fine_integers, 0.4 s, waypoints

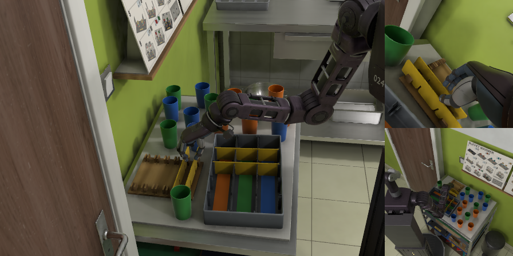R 480 -339 99, 12 -4 -99, 92 -36 12, 16, tips 12 25 105, 20 54 105, 5 54 105, -8 33 56, -17 33 50. Base. Camera 853 618 934, -30 -76 -58, -91 42 -7
47990,-33941,9922,25076,17141,1080,1593,1233,2534,10479,1967,5391,10544,495,5383,10487,-812,3338,5559,-1748,3326,5040,0,0,0

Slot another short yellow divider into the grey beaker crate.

50910,-35226,9589,26971,13714,917,1582,1231,2477,10393,1995,5418,10499,493,5373,10487,-816,3342,5574,-1725,3326,5042,-6,4,-1
